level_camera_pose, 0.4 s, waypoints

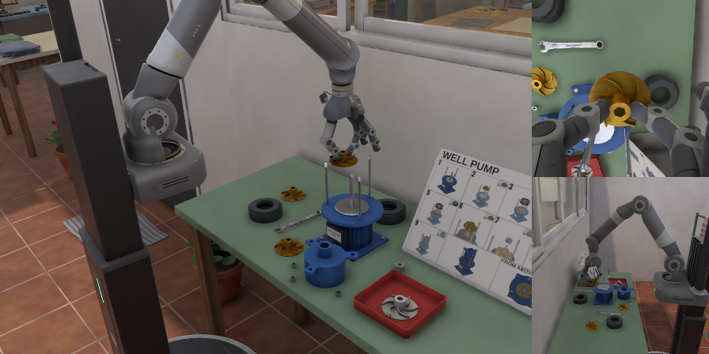R 176 659 1431, 0 100 1, 89 -1 46, 20, tips 0 -23 175, 30 95 176, 0 20 177, -30 95 176. Camera 891, -4 45 89, 100 8 0
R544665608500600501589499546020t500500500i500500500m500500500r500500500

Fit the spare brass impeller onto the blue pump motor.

R546646581500600500600500502005t500510496m500484494
